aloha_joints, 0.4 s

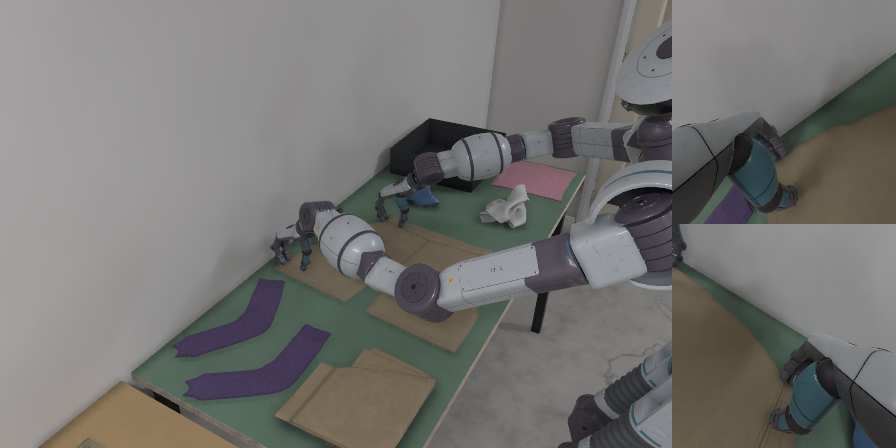R joints 81 48 -78 88 39 -56 57, 833 -286 842, 2 0 -100, 100 -10 2, 49, tips 21 23 154, 30 92 155, 6 92 154. L joints 75 13 -46 53 28 -57 25, 980 89 841, 3 -1 -100, -100 9 -3, 50, tips 21 -22 153, 30 -92 155, 6 -92 154. Torso joints 503. Base. Camera 44 1294 1905, 46 -72 -52, -85 -53 -2
[1.309, 0.219, -0.801, 0.929, 0.485, -0.997, 0.430, 0.42, 0.021, -0.022, 0.153, 0.030, -0.092, 0.155, 0.006, -0.092, 0.154, 1.411, 0.836, -1.353, 1.532, 0.687, -0.971, 1.002, 0.42, 0.021, 0.023, 0.154, 0.030, 0.092, 0.155, 0.006, 0.092, 0.154, 0.503, 0.000, 0.000, 0.000]

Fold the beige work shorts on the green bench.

[1.309, 0.218, -0.802, 0.924, 0.482, -0.989, 0.431, 0.24, 0.021, -0.026, 0.153, 0.030, -0.084, 0.155, 0.006, -0.084, 0.154, 1.410, 0.835, -1.353, 1.529, 0.680, -0.968, 1.006, 0.31, 0.021, 0.029, 0.154, 0.030, 0.083, 0.155, 0.006, 0.085, 0.154, 0.502, 0.000, 0.000, 0.000]
